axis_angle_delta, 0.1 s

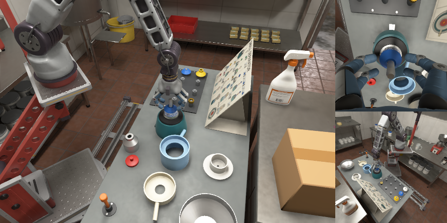R 548 -350 932, 0 0 -100, 71 -71 1, 57, tips 19 -37 136, 18 36 136, -18 36 136, -18 -37 137. Base. Camera 153 -955 1625, 37 60 -71, 83 -55 -3

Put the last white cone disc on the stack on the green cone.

position: 0.5 0.6 3.7; rotation: -0.01 -0.02 -1.00 0.7; gripper: 5.9; thumb: 0.0 -0.1 0.2; index: 0.0 0.1 0.2; middle: 0.0 0.2 0.2; ring: 0.0 -0.1 0.2
base: 0.0 0.0 0.0
